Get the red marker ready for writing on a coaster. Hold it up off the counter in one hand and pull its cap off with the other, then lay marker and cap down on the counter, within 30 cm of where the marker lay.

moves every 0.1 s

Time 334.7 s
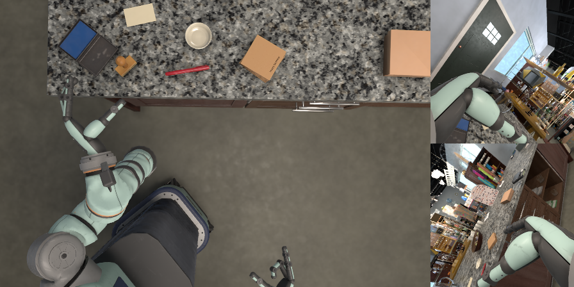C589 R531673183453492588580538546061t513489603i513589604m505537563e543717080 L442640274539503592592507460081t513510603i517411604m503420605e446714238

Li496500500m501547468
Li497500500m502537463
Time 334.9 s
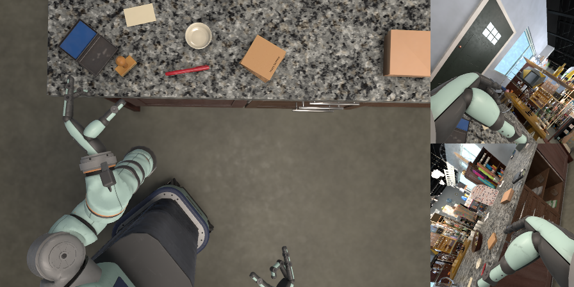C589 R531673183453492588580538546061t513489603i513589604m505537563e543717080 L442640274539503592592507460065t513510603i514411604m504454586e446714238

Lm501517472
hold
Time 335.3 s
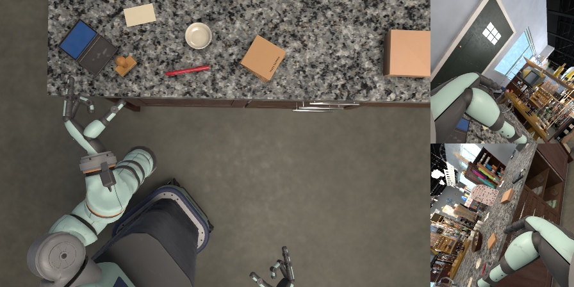C589 R531673183453492588580538546061t513489603i513589604m505537563e543717080 L442640274539503592592507460060t513511603i513411604m505464565e446714238

R497500507501499497500t500506501i500495501 L501503503499502501500t500494501i500505501
R494503520502498492500t500509500i499490498 L506510508496504504500t500491500i499510498
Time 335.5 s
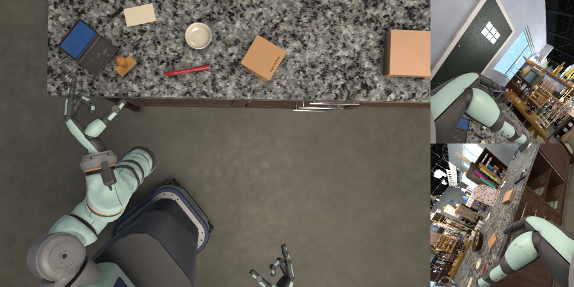C589 R530673185452492588581534547056t513492604i513586605m505537563e543717081 L443641275541504591591508459056t513508604i513414605m505463563e445714238

R491505531504497487500t500512495i500488494 L509518512494506507500t500488495i500512494
R491506535505496484500t500513489i500487487 L510523513493508509500t500487489i500513487
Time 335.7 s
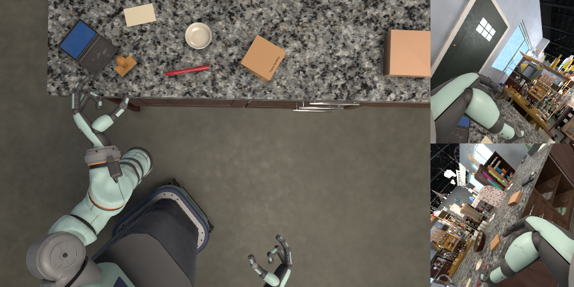C589 R528675193449495586583524550043t513501602i513576601m505537563e543718086 L446646278545512588588511454043t513499602i513424601m505463563e443717237

R491506533505495483500t500512487i500489488 L510524513492509509500t500489487i500511488
R492506530505495482500t500511491i500490493 L509523512492509509500t500489491i500510493
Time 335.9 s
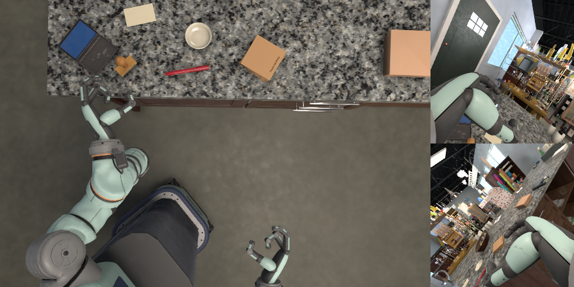C589 R527676200445499584583511554032t513508594i513568592m505537563e543719091 L448652281550520584584514447032t513492594i513432592m505463563e440720237

R493506528505496482500t500503499i500499500 L509523510492509509500t500497499i500502500
R493506527505496482500t500510498i501490497m501500497 L509523510492509509500t500489498i501510497m501500497
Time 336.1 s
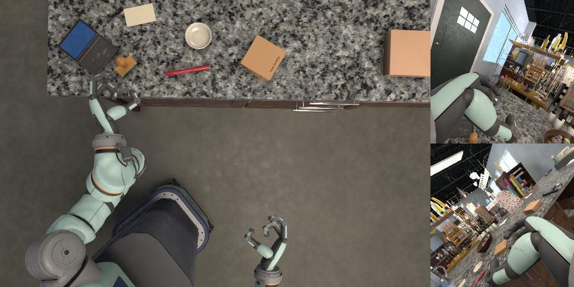C589 R525678206443504582582497557028t513511593i513567593m505537563e543719096 L451658283554529579579516441028t513489593i513434593m505463563e437723236

R493506527505495483500t500501498i500498499m501500500 L508523510492509509500t500498498i500502499m501500500
R493506526505495483500e501496519 L508524510492509510500
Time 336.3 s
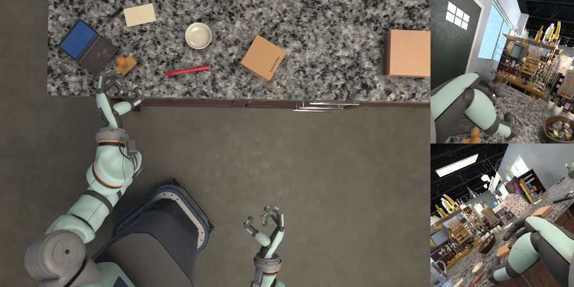C589 R524680213440508580578484560022t513515591i514562591m506537562e544718100 L453664286556538574573518434021t513484591i514438591m506463562e434725235

R494506525505496483500t500500499i500500501m500500501e497499520 L508524510492509510500t500501499i500499501m500500501
R494505524505496482500t500501500i500501501e496501521 L508523510492509509500i500499501
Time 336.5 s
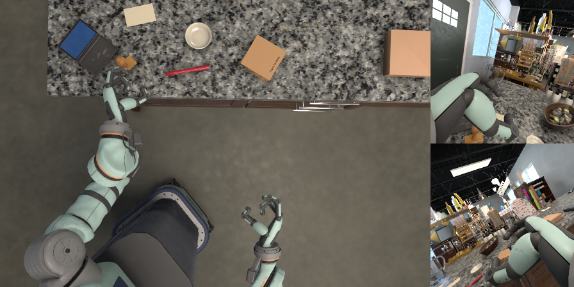C589 R522682218439513578573472562023t513514590i514563591m506537562e543717104 L455670288558546567567519429023t513486590i514437591m506463562e430726235

R494506523505495483500e499495520 L508523509492509509500e485506500
R494506523505495483500i500501500e504489518 L508524509492508509500i500499500
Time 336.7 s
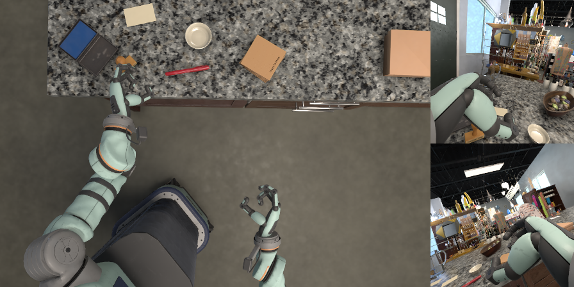C589 R521684224438518576566460563022t513515591i514563592m505537562e543717109 L457676290559554560561519423023t513485590i514437592m505463562e427728235

R494506523505496483500e505486518 L508524509493508509500
R494507523505496483500e507482518 L509525509493509509500e480503504
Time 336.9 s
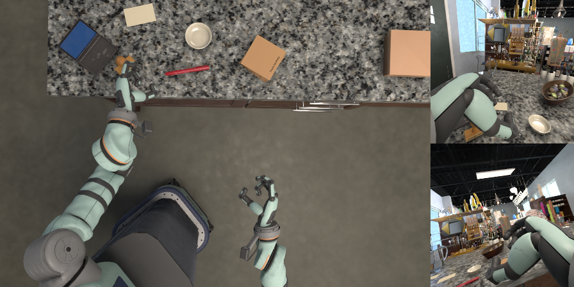C589 R520686229439524575558449564022t513515591i514564592m505537562e544714113 L459682292558561553555519418023t513485590i514436592m505463562e425729235

R494506522505496483500e509475518 L509524509492509509500e471498510
R493506522505496482500e509471519 L507525509492509509500e470495511
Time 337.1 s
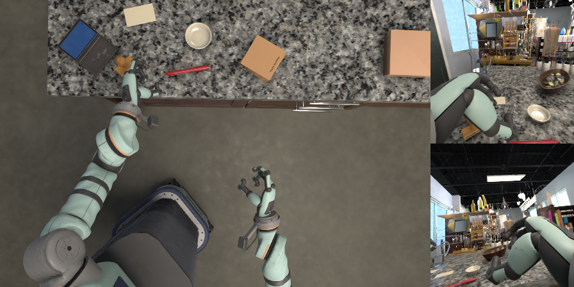C589 R519688235440529574549440563022t513515591i514564592m505537562e546709117 L461688294557569546548518414023t513485590i514436592m505463562e419729237

R493507522505495482500e507470521 L507526509492509509500e474495510
R494508522504495483500 L508526509492509510500e485497505
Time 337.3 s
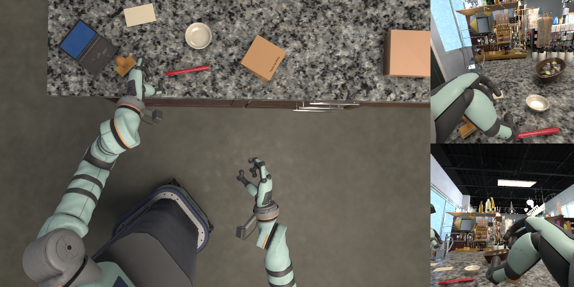C589 R517690240441534573537431562022t513515591i514564592m505537562e547703121 L463695297554575537541516410023t513485590i514436592m505463562e412728239

R494508522504496483500 L509526509492509509500
R493508522505496483500 L509527508492509509500
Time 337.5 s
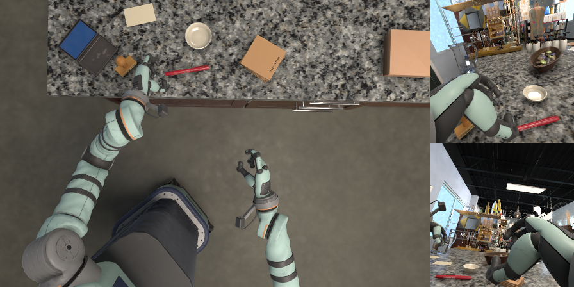C589 R516692245444539573526425561022t513515591i514564592m505537562e547697126 L465701299551581529533512406023t513485590i514436592m505463562e411727239

R492509523505495483500 L509528508492509509500
R492510523504495482500 L509528508493509509500
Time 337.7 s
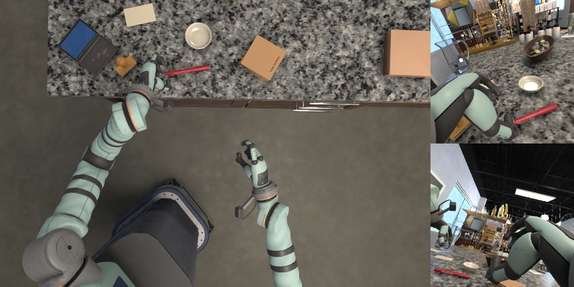C589 R514695251446544572513420559022t513515591i514564592m505537562e546692133 L467708300546586520526509404023t513485590i514436592m505463562e411728239

R492511524504496482500e485480531 L508527508493508508500
R491513524505496483500e480485532 L507524507494506507500
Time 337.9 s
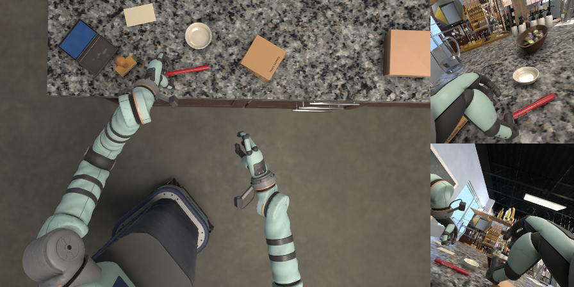C589 R513697255449548572503418557022t513515591i514564592m505537562e543688139 L468713302543589515521506402023t513485590i514436592m505463562e412728239

R491513521504497487500 L505519505497504505500
R492511517502499493500 L504515502499502502500
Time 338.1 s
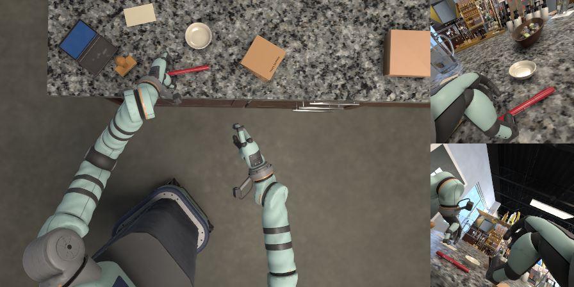C589 R511702262452551572492416554022t513515591i514564592m505537562e538686146 L469719304539591510517504402023t513485590i514436592m505463562e413728238

R495506510 L503509500
R498502502500500499500 L501502499
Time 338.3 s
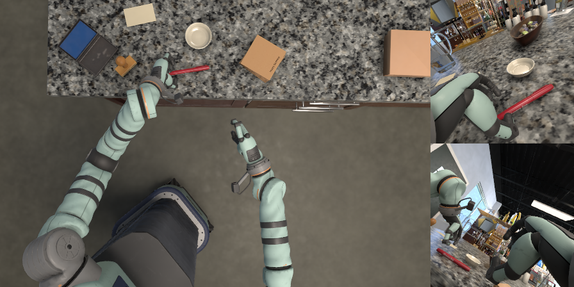C589 R510703264453551572491416554022t513515591i514564592m505537562e535686149 L470721304539591510517503401023t513485590i514436592m505463562e414729237

L500498499500500500500
R500498498
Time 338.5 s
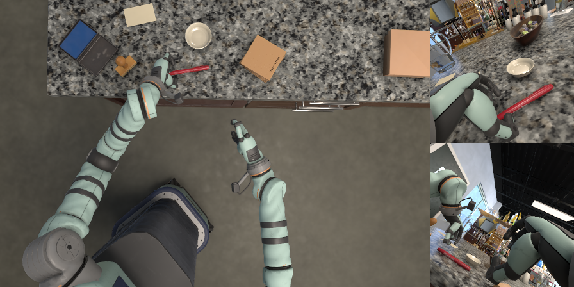C589 R510703264453551572490416554022t513515591i514564592m505537562e534686149 L470721304539591510517503401023t513485590i514436592m505463562e414729237

hold
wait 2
L499497498
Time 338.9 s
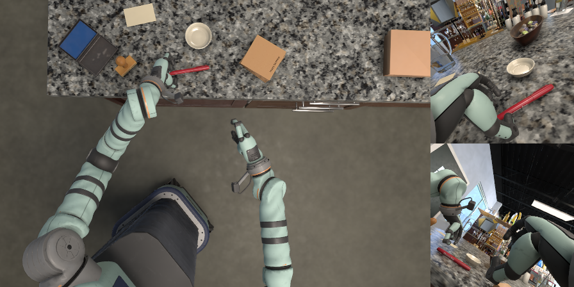C589 R510703264453551572490416554022t513515591i514564592m505537562e534686149 L470721304539591510517503401023t513485590i514436592m505463562e414729237

R499496497 L499496497
R499496496 L499496497
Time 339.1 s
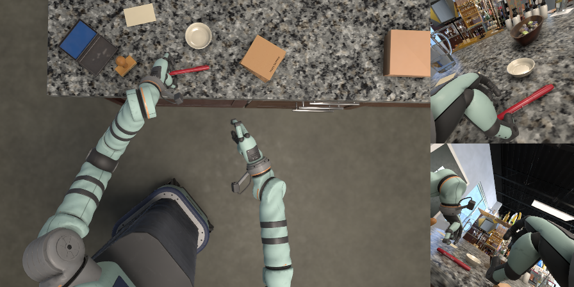C589 R510703264453551572491416554022t513515591i514564592m505537562e534686149 L470721304539591510517503401023t513485590i514436592m505463562e414729237

hold
hold
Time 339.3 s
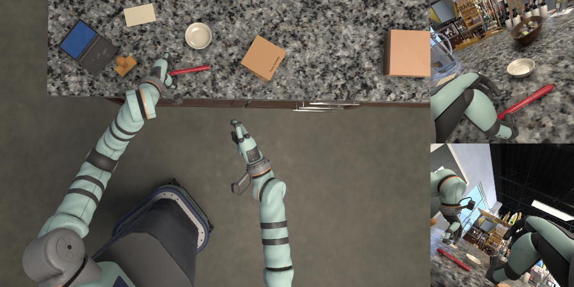C589 R510703263453551572491416554022t513515591i514564592m505537562e535686149 L470721303539591510517503401023t513485590i514436592m505463562e413729237

L501504503499500500500t500499500i500501500
L502511506498500500500t501496500i500505500
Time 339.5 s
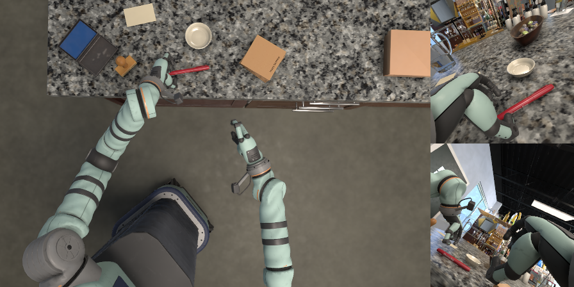C589 R510703263453551572491416554022t513515591i514564592m505537562e535686149 L470722304539591509517503401023t513485590i514436592m505463562e414729237

L502513506498500499500
L501512504t501496500i501505500
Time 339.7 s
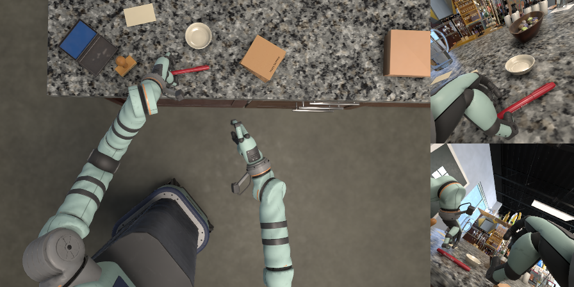C589 R510703263453551572491416554022t513515591i514564592m505537562e535686149 L470724306540592508517501401020t513483590i514439592m505463562e415730236

L500511501499499500500i501505500
L500510499t500498500i500505500
